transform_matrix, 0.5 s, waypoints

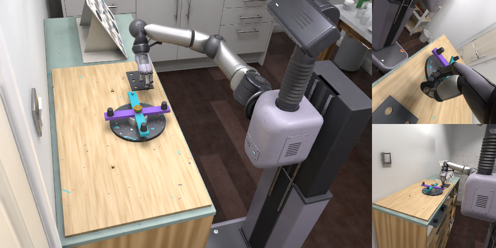R 360 -428 79, 0 0 -100, 0 100 0, 13, tips 13 26 104, 20 52 105, 6 52 105, -8 36 47. Base. Camera 620 656 898, -28 -69 -67, -95 30 9
matrix: -1.000 0.001 -0.002 0.360 0.001 1.000 0.000 -0.428 0.002 0.000 -1.000 0.079; gripper: 0.013; thumb: 0.013 0.026 0.104; index: 0.020 0.052 0.105; middle: 0.006 0.052 0.105; ring: -0.008 0.036 0.047
base: 0.000 0.000 0.000

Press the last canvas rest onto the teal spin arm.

matrix: -1.000 0.002 -0.001 0.424 0.002 1.000 0.000 -0.384 0.001 0.000 -1.000 0.111; gripper: 0.001; thumb: 0.014 0.036 0.101; index: 0.019 0.046 0.104; middle: 0.005 0.047 0.103
